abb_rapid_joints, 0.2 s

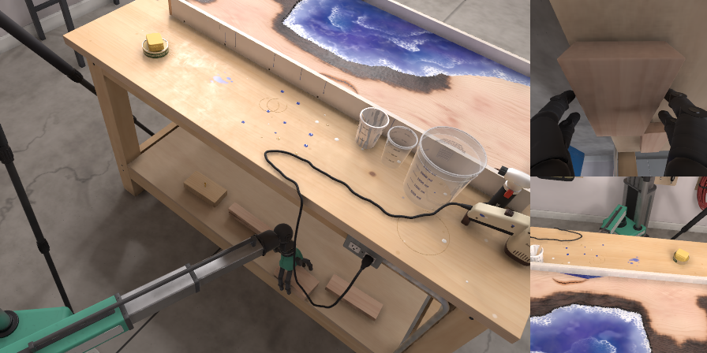R joints -24 214 233 -24 -83 -16, 965 301 292, 28 -32 -91, 75 66 0, 122, tips 19 -69 146, 18 69 147, -18 69 147, -18 -69 147. Torso joints 185. Camera 616 -393 1870, 14 60 -79, 99 -12 9
MoveAbsJ [-24.1,213.6,233.2,-24.0,-82.8,-15.6], vmax, fine, tool0;
g_MoveTo 122.2;
Set_thumb [18.8,-69.2,146.4];
Set_index [18.4,69.0,146.7];
Set_middle [-18.4,69.1,146.6];
Set_ring [-18.4,-68.8,146.8];
Set_torso [185.3];

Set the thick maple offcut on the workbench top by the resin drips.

g_MoveTo 121.5;
Set_thumb [18.8,-69.1,146.5];
Set_index [18.4,68.9,146.7];
Set_middle [-18.4,69.0,146.7];
Set_ring [-18.4,-68.7,146.9];
